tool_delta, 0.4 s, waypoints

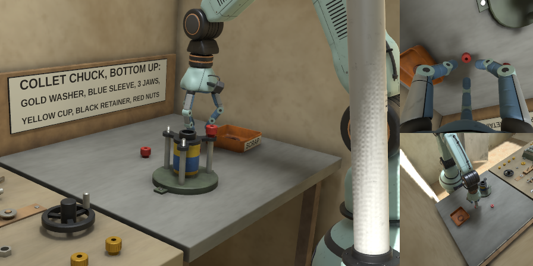R 14 351 1234, 0 100 0, -100 0 -1, 39, tips 0 -27 147, 24 13 146, -23 14 146. Base. Camera 434, 2 29 96, 100 -6 0

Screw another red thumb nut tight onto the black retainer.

R500499561500500482501t500499500i501499500m500500500 B500500500
